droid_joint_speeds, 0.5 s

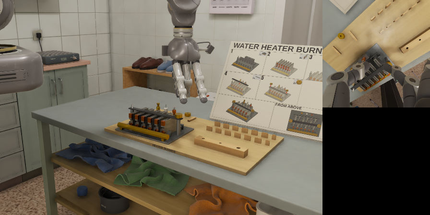R joints 0 35 -8 106 -5 46 90, 591 -56 141, 0 0 -100, -39 -92 0, 33, tips 0 -29 176, 30 123 158, 0 27 178, -30 125 157. Torso joints 838. Base. Camera -45 -833 389, 56 78 -28, 81 -58 1

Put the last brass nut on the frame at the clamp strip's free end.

[0.27, 0.08, 0.44, -0.17, -0.44, 0.11, -1.31, 0.78, 0.000, 0.000, 0.000, 0.000, 0.000, 0.000, 0.000, 0.000, 0.000, 0.000, 0.000, 0.000, 0.000, 0.000, 0.000, 0.000]
